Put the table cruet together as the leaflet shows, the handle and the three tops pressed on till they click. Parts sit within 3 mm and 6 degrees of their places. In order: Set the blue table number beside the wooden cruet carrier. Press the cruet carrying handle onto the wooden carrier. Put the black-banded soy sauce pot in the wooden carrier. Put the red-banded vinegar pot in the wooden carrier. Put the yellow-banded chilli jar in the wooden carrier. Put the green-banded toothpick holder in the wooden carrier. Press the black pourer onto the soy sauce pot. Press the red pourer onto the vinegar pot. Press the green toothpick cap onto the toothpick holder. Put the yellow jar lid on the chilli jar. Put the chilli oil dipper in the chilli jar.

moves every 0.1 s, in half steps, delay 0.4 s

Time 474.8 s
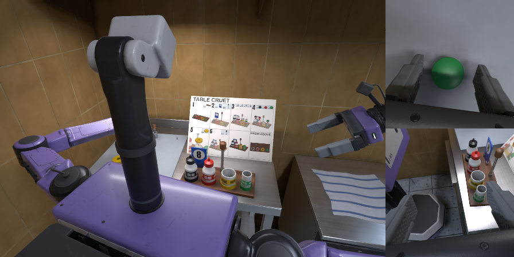C529 R579578370419553525523489597094e605593287 L428656477510591541597500477068e363599396

L500500500500500500460
L500500500500500500460
L500500500500500500460
L500500500500500500490
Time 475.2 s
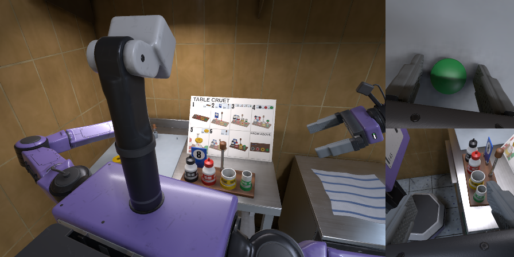C529 R579578370419553525523489597094e605593287 L428658477510591541597500477068e363599396

L500500500500500500490
L500500500500500500490
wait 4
L500482500500502500500
L500462500500504500500
L500424500500508500500
L502394497500510500500
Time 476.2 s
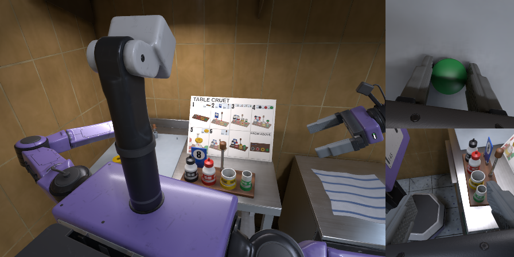C529 R579578370419553525523489597094e605593287 L428658478510591541597500477045e363599396

L510370493500514500500
L522362487500518500500
L546368475500520500500
L570382460500522500500e522474524
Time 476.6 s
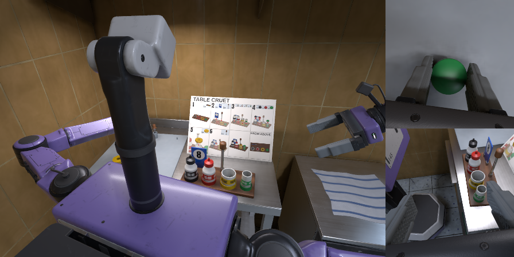C529 R579578370419553525523489597094e605593287 L428651478511591541597500475045e363598396

L595410444499522502500e529476532
L612440434499522502500
L624468428500520500500
L629486425500518500500
